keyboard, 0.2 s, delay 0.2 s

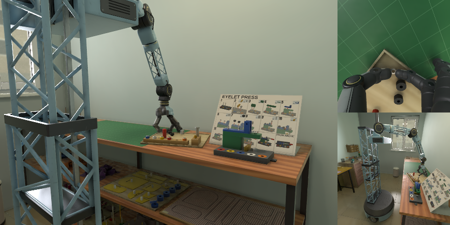R -29 318 1520, 0 100 0, 95 0 32, 7, tips 0 -17 158, 30 106 170, 0 14 160, -30 109 169. Base. Camera 332, 0 12 99, 100 1 0

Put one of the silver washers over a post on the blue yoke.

> d11 r42 s12 x7 ring 0 -2 1
